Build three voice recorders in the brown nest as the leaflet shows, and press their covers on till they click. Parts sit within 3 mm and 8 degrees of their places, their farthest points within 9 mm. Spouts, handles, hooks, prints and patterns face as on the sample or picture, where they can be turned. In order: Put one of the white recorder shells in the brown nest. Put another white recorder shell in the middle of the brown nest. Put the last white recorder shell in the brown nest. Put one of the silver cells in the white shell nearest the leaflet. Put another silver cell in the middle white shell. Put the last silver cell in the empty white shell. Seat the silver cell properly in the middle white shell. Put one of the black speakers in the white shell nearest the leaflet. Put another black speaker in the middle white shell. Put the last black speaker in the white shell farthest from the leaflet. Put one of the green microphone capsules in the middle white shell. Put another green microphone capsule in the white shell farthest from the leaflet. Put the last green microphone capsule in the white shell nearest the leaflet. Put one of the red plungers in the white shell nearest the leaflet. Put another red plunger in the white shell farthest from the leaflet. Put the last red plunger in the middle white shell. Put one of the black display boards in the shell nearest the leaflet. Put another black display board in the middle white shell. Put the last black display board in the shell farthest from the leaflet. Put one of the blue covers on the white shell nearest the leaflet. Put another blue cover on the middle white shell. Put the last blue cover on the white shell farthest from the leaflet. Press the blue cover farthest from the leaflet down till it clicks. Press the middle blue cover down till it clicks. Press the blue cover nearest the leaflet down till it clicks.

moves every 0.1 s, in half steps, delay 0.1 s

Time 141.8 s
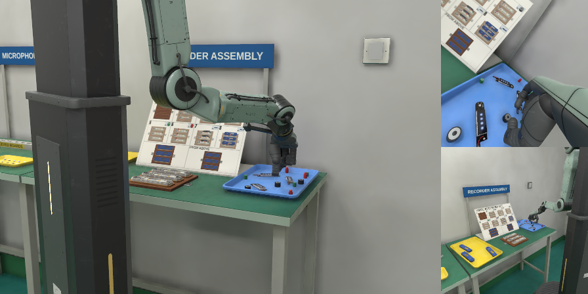C511 R547592592501600505535495593014t522533629i523580631m508552590r487549580e471517511

R508522500
R500512502
R498504502498500498500
hold
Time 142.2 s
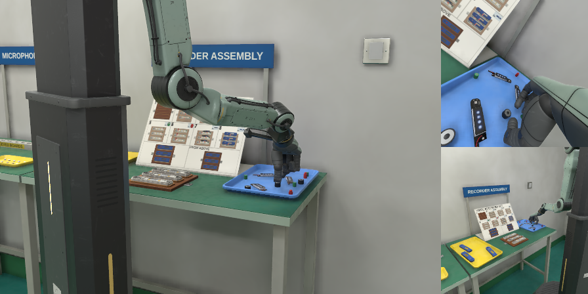C511 R549596592502600505541495591014t522533629i523580631m508552590r487549580e472517511

hold
hold
R496504504
R492510506
R490518506
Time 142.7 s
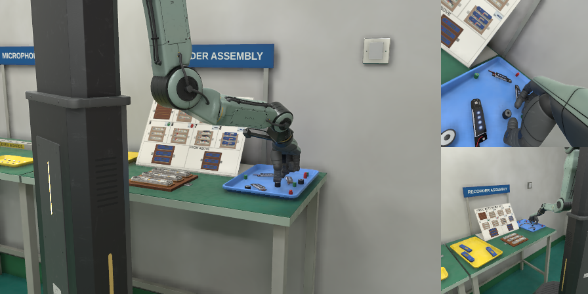C511 R548596592502600505541495591014t522533629i523580631m508552590r487549580e472517511

R492522506
R496520504500498500500
R500512502
hold
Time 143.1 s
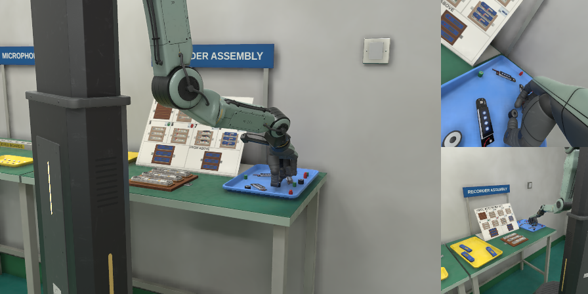C511 R547600594502600505541495591014t522533629i523580631m508552590r487549580e473517512

hold
Rt500502500i500498500
Rt500505500i500495500
Ri500495500
Ri501495500
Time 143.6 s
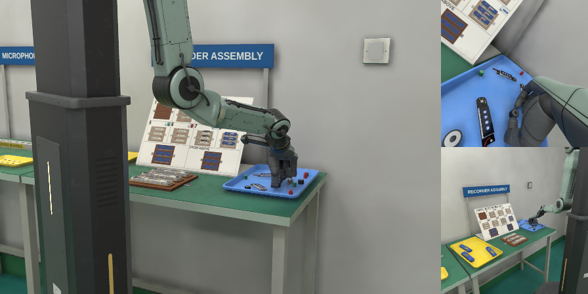C511 R547601594502600505540495591011t522535629i523578631m508552590r487549580e473517512

Ri501495500
Rt500499500i500498500
Rt500499499i500499499m500500499r500500499
Rt500501498i500499498m500500496r500500496
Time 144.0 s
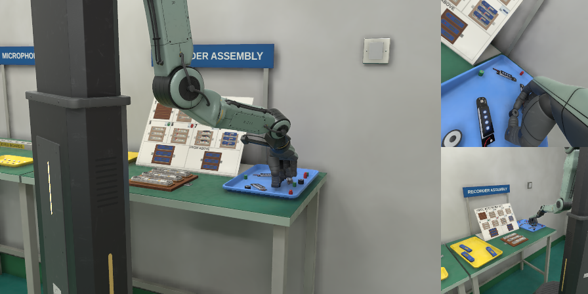C511 R547601594502600505540495591006t522537629i524573631m508552590r487549580e473517512

Rt500503499i500497499
Rm500500496r500500496
Rm500500496r500500497
Rt501503499i501497499m500500496r500500497
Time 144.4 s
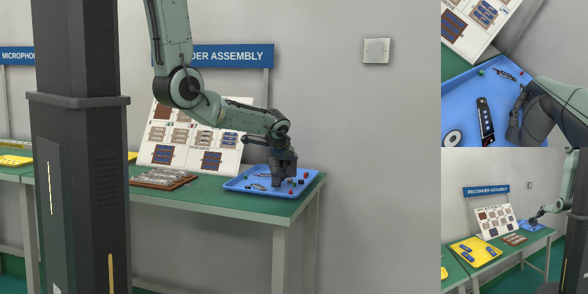C511 R547601594502600505540495591006t522537628i524572630m508552586r487549576e473517512

Rm500500497r500501497
Rm500501497
R500494500
R498482500
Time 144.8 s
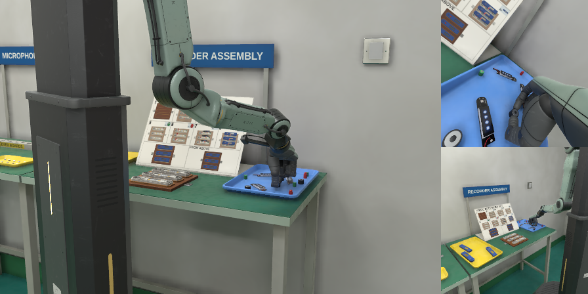C511 R547601593502600505540495591006t523537628i524572631m508552581r487550572e473517512

R492464502
R480450506
R454452517
R426466525
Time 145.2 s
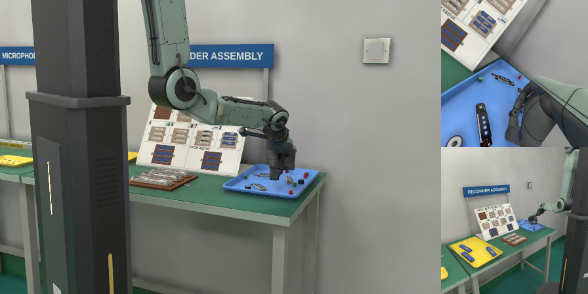C511 R545594594502600505540495591006t523538628i524572631m508553580r487550572e470517510

R406482533
R394494537500500502500
R392500537
R392500537
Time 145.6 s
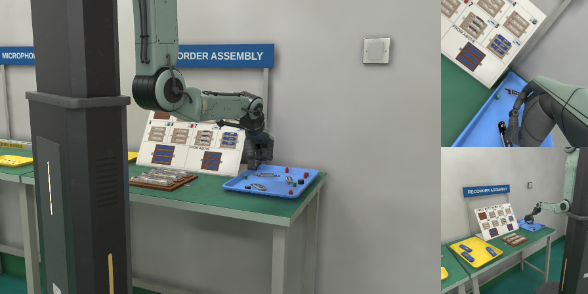C511 R525589601502600504541495591006t523538628i524572631m508553580r487550572e462518504

R392500537500500502500
R394500537
R396502535
R396502535500500502500
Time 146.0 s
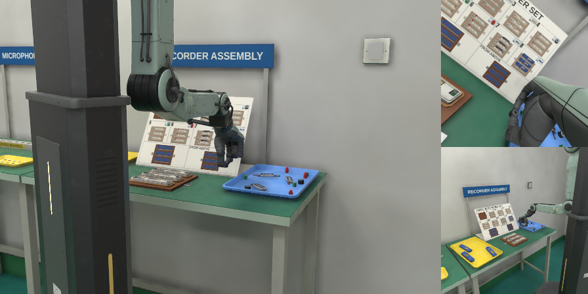C511 R501589609502600504541496591006t523538628i525572631m508553580r487550572e461518499

R392502537
R392500537
R393500539
R391500539
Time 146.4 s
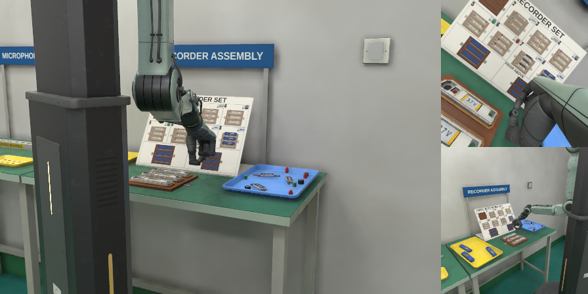C511 R478589617503600504541496591006t523538628i525572631m508553580r487550572e463518501

R390500537498500502500
R394502535
R410512531
R430526525
